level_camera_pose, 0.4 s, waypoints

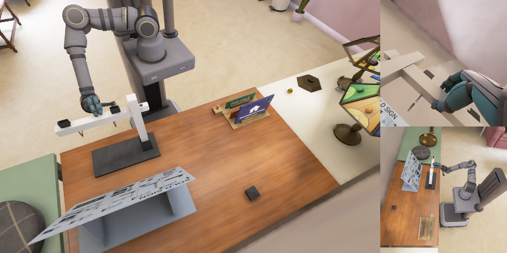R -284 521 379, 54 1 -84, 5 -100 2, 25, tips 13 19 106, 17 58 105, 3 57 105. Base. Camera 1515, 2 84 55, 100 -2 0
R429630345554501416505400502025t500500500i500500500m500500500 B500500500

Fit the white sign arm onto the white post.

R429630345554501416505400501031t500498500i500503500m500503500
